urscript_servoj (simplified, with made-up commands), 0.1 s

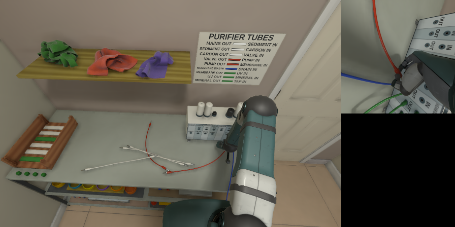R joints 18 66 107 -26 -81, 540 -185 874, 16 -67 -72, 65 62 -44, 0, tips 18 36 105, 18 58 107, 7 45 64. Torso joints 844. Base. Head 2 48. Camera 19 176 1794, 67 2 -74, 4 -100 0
servoj([0.3078, 1.1528, 1.8714, -0.4530, -1.4189])
rq_move(255)
set_thumb([0.018, 0.036, 0.105])
set_index([0.018, 0.058, 0.107])
set_middle([0.007, 0.045, 0.064])
set_torso([0.844])
set_base([0.000, 0.000, 0.0000])
set_head([0.0356, 0.8386])

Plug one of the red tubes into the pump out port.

servoj([0.3073, 1.1435, 1.7797, -0.2348, -1.6963])
set_thumb([0.020, 0.055, 0.093])
set_index([0.023, 0.040, 0.095])
set_middle([0.007, 0.045, 0.063])
set_base([0.000, 0.000, 0.0001])
